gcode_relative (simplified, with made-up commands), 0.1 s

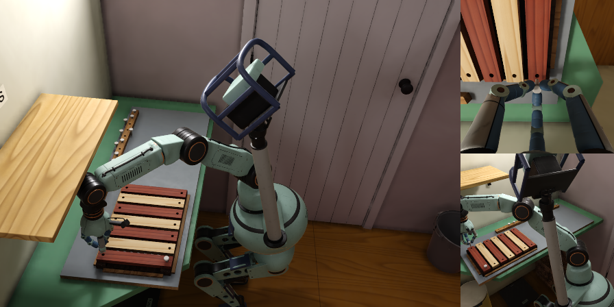R 489 375 105, 0 0 -100, 58 81 0, 11, tips 0 -14 146, 11 6 146, -12 7 146. Base. Camera 182 1256 1262, -7 -76 -65, -100 3 6

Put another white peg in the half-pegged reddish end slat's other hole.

G91 G1 X-0.7 Y0.5 Z-2.6 A-0.2 B0.3 C0.0 S0.0
